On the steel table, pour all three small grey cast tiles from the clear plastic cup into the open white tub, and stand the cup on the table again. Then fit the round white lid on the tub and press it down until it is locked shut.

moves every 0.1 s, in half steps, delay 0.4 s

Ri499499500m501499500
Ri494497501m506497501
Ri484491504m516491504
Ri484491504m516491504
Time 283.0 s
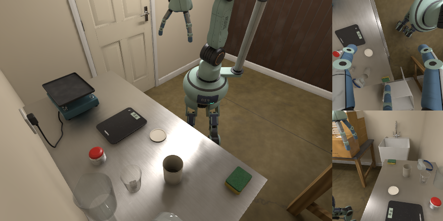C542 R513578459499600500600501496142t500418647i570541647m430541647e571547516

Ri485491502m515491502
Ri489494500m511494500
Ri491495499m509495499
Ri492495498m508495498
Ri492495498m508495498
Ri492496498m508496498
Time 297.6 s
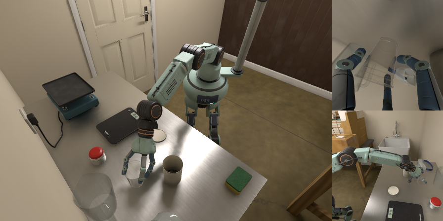C542 R472670344483575436595495469081t500430649i529518648m463521648e528605456

Rt500496499i504502500
Rt500497499i504503500m499501500
Rt500497499i504503499
Rt500497499i504502499
R502498501i505502500
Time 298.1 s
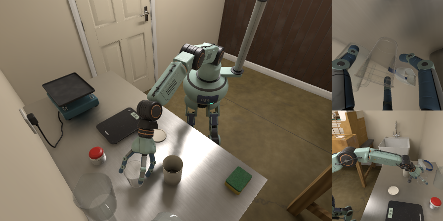C542 R472670344483575436595495469095t500421647i535520647m459524647e528605456

R508490506t500498500i504502500
R516476517
R523454536
R524436556504502502500
R524434574511502510500
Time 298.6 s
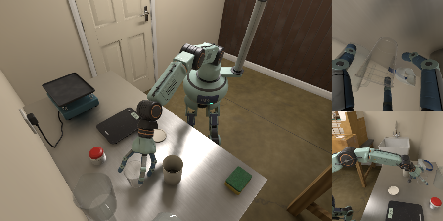C542 R472669344483575436595495469103t500416646i541523647m458524647e529604456

R528446585522502519500t500501500
R531468586534504530500
R529486583542506536500
R524498574545506540500
R522506569547506541500
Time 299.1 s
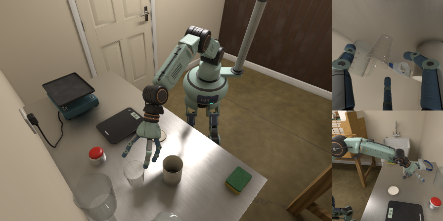C542 R478656358478577440595502468105t500415646i542524647m458524647e538580467

R521510566548508543500
R520512565548508543500
R521518570546506542500
R521522575544506542500
R521520566534506535500
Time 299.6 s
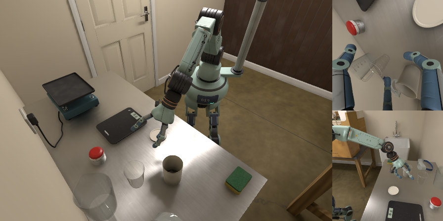C542 R484654380448581472585545473105t500416646i542524647m458524647e551571471

R518520555525504526500
R511516537517502515500
R507512526509502509500
R503506512505502504500
R500502504
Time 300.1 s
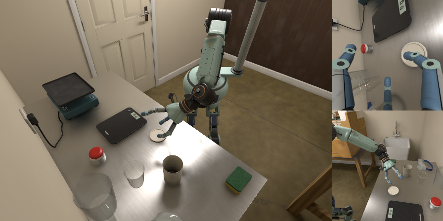C542 R489658399422562500562578491105t500416646i542524647m458524647e558571469

hold
hold
hold
R493516501t500520501i512507500m487507500
R482536500t500521501
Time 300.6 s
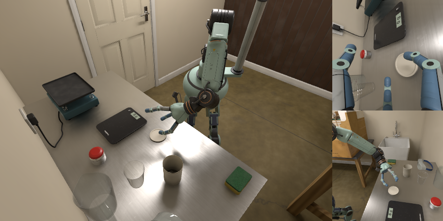C542 R490660404418557505557582496105t500416646i542524647m458524647e559572468

R478550500t500516500
R479554498
R487550500
R496538500
R500526500
R500514500501500498500
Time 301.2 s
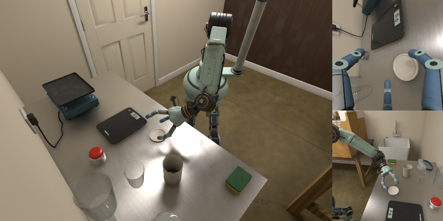C542 R486668404418557505557582496109t500437647i553531647m446531647e556577464

R500508500
Rm500502500
Ri501503500
Ri501504500m500504500
Rt500506500i495501500m505500500
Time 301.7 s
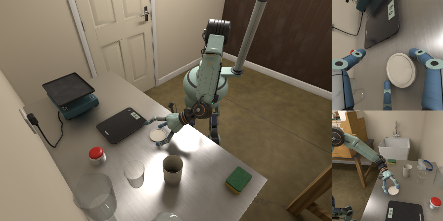C542 R485675404418558505557582496108t500437647i554529647m445529647e555580461

Rt500505500i495500500
R500506500m505500500
Rt500502500i495499500m505499500
R502504501i496500500m504500500
Rt500502500
Rt500499500
Rt500502500i493499500m507499500
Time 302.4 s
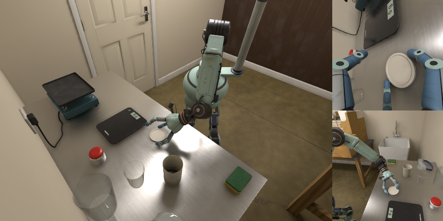C542 R485676404419558505558582496099t500442647i551527647m449527646e555580461

R500498500t500506500i488496500m512496500
R500486500t500509499i484494499m516494499
R503468499499498502500
R508446493499494502500t500497500i499503500m501503500
R514430485500488504500
R522418473499480506500i498505500m502505500
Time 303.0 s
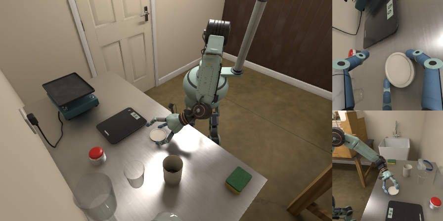C542 R485675404419558506558582496091t500449647i548524647m451524646e555579461

R530416466498472508500i497503500m503503500
R538418454497464512500i496502500m504502500
R546432447497460512500
R550450438497458512500i496500500
R556466431496456513500i495499500m505499501
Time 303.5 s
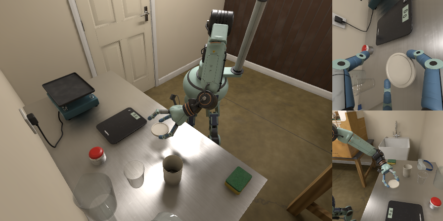C542 R490656398416554492554584504096t500446647i549528646m451528646e560570470

R557478428493454514500
R556488430494458513500m506498501
R553494432496466509500i494498500
R548498437497474505500m506497500
R541500449498484504500
